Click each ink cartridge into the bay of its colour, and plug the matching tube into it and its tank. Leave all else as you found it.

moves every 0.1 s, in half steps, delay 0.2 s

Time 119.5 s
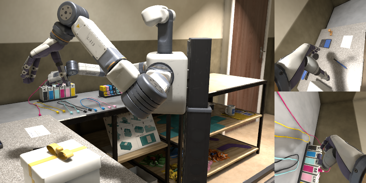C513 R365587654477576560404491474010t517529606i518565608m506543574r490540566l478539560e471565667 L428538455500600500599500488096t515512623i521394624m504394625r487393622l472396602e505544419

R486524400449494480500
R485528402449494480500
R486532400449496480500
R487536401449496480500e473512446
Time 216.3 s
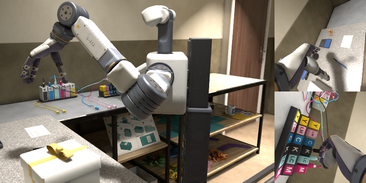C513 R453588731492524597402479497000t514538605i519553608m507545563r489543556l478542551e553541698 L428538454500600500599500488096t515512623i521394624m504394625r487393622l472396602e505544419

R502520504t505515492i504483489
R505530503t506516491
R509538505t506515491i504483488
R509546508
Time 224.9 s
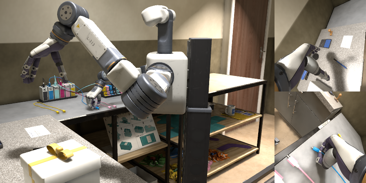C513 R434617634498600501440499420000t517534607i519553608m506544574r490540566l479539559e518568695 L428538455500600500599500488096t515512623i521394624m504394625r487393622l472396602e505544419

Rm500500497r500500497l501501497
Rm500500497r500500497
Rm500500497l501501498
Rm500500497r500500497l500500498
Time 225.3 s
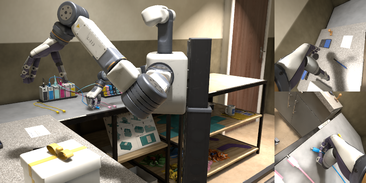C513 R434617634498600501440499420000t517536606i520552608m506544570r490540562l479540556e518568695 L428538455500600500599500488096t515512623i521394624m504394625r487393622l472396602e505544419

R500496500m500500497l500500498
R500492500
R500484500m500500497r500501498l500501498
R500474500
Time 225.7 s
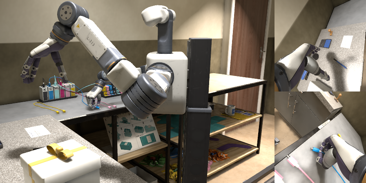C513 R434616634498600501440499420000t517536606i520552608m506544566r490540559l479540553e518568695 L428538455500600500599500488096t515512623i521394624m504394625r487393622l472396602e505544419

R500468500
R500464500m500501498r500501498l500501499
R500466500
R500472500
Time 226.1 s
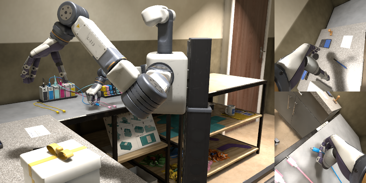C513 R434609634498600501440499420000t517536606i520552608m506544564r490541557l478541552e518566696 L428538455500600500599500488096t515512623i521394624m504394625r487393622l472396602e505544419

R500482500r500502499
hold
hold
hold
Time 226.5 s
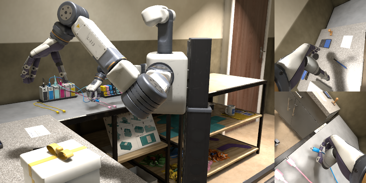C513 R435605634498600501440499420000t517536606i520552608m506545563r490543556l478542551e518565696 L428538455500600500599500488096t515512623i521394624m504394625r487393622l472396602e505544419

R502480508508506507500
R506458522514514515500
R513450551521520523500
R517456579525522528500
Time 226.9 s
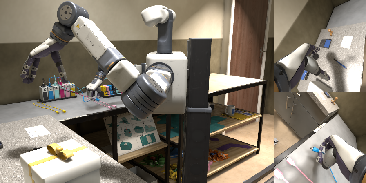C513 R435601637493600506436500423000t517536606i520552608m506545563r490543556l478542551e520562697 L428538455500600500599500488096t515512623i521394624m504394625r487393622l472396602e505544419

R519458596529524530500
R521460601532526529500
R521462601534526526500
R519466600535526524500
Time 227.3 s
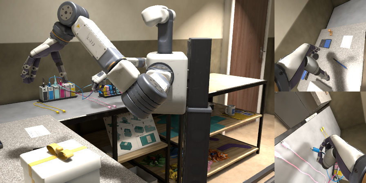C513 R438592657475592529423500436000t517536606i520552608m506545563r490543556l478542551e538549700 L428538455500600500599500488096t515512623i521394624m504394625r487393622l472396602e505544419

R517468604537526523500
R516472606538526522500e551462487
R517476604539528520500e543474490
R516478606542528519500e528484491
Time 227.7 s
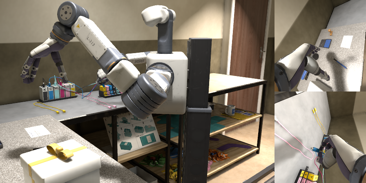C513 R441585677469578554414500450000t517536606i520552608m506545563r490543556l478542551e549540698 L428538455500600500599500488096t515512623i521394624m504394625r487393622l472396602e505544419

R515482607543526517500e520490493
R514486609544528516500
R514488609544528511500
R511492605545528510500
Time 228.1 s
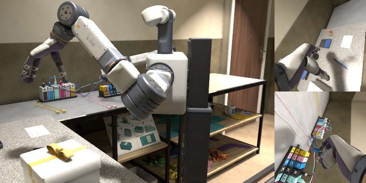C513 R445579704475550583404500471000t517536606i520552608m506545563r490543556l478542551e557536696 L428538455500600500599500488096t515512623i521394624m504394625r487393622l472396602e505544419

R509504593546528508500
R507518573543526506500
R503526543533520503500
R500530516524514502500
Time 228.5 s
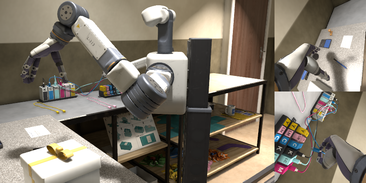C513 R448578725491520598400500491000t517536606i520552608m506545563r490543556l478542551e552539697 L428538455500600500599500488096t515512623i521394624m504394625r487393622l472396602e505544419

R499520502513506501500
hold
hold
hold
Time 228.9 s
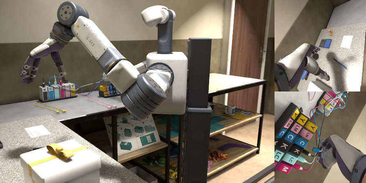C513 R448582727497509600400500497000t517536606i520552608m506545563r490543556l478542551e547544699 L428538455500600500599500488096t515512623i521394624m504394625r487393622l472396602e505544419

R497506501499500506500t502511495i502489494
R495514502500500512500t502513493i502487492
R496516502500500512500
R497516501500500512500t502514493i503487491
R497514501
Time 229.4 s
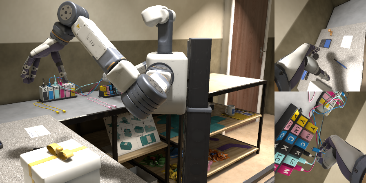C513 R447584727496509600400494496000t517536606i519551608m506545563r490543556l478542551e546545699 L428538455500600500599500488096t515512623i521394624m504394625r487393622l472396602e505544419

R500512500
R500510500
R500510500
R504508500
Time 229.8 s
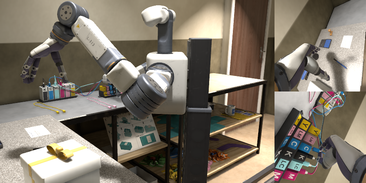C513 R447586727496508600401491496000t517536606i519551608m506545563r490543556l478542551e545546699 L428538455500600500599500488096t515512623i521394624m504394625r487393622l472396602e505544419

R506508501
R506512501
R503516502
R502516504
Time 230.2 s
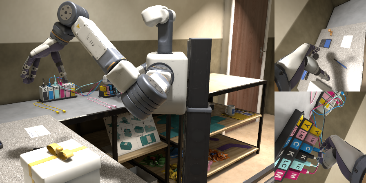C513 R447587727496508600401490496000t516537605i519552608m506545563r490543556l478542551e545546699 L428538455500600500599500488096t515512623i521394624m504394625r487393622l472396602e505544419

hold
hold
R503522502t504515492i504485490
R504532500t504516491i504484488
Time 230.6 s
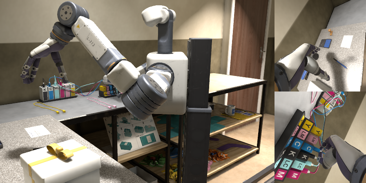C513 R448588728496508600401490496000t516537605i519552608m506545563r490543556l478542551e545546699 L428538454500600500599500488096t515512623i521394624m504394625r487393622l472396602e505544419

R506540501t504517491i504483488
R506546501i504482487
R505546503
Ri505481485
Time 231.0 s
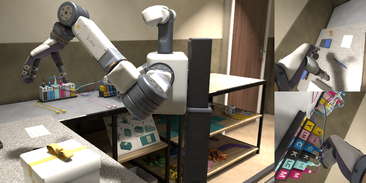C513 R449590728496507600401489497000t515541603i519553609m506545563r490543556l478542551e544547699 L428538454500600500599500488096t515512623i521394624m504394625r487393622l472396602e505544419

hold
hold
R499524497t505510495
R499510497t504508496i504483487
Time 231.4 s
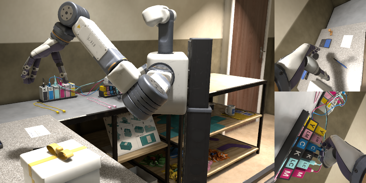C513 R449590728496507600401488497000t515543603i519553610m506545563r490543556l478542551e544547699 L429538454500600500599500488096t515512623i521394624m504394625r487393622l472396602e505544419

R499502497t504507497i504484488
R500496496i503486489
R501494494i503487491
hold
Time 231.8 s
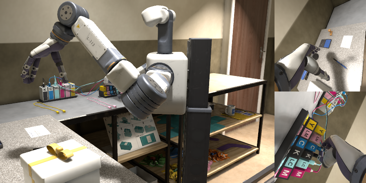C513 R449589729496509600401490497000t517541605i519549607m506545563r490543556l478542551e546546699 L428538455500600500599500488096t515512623i521394624m504394625r487393622l472396602e505544419

Rt502508496
Ri502490493
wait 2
R499498497
hold
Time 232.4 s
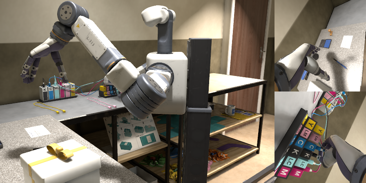C513 R449589729496509600401490497000t516541605i520549608m506545563r490543556l478542551e546545699 L428538455500600500599500488096t515512623i521394624m504394625r487393622l472396602e505544419

Rt502506497i501494495m500500501r499500501
hold
Rr500499501
Rm500500501
R498498499t501502498i499497496m500499503r500500502l501499502
R497498501t501494502i498506499m500500506r500497504l501499503
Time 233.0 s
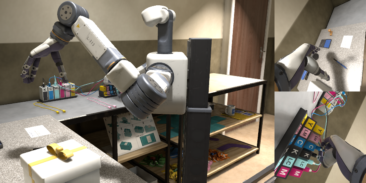C513 R449588728496508600401490497000t517541605i521550608m506545563r490543557l478542551e546545699 L428538455500600500599500488096t515512623i521394624m504394625r487393622l472396602e505544419

R496496500t501489503i498513500m500501507r500499505l501498504
R494496499t501489503i498513500m500501505l500499503
R496496500t500493501m500500502r500500502
R498498499t500498499m500498504r500500502l500500502
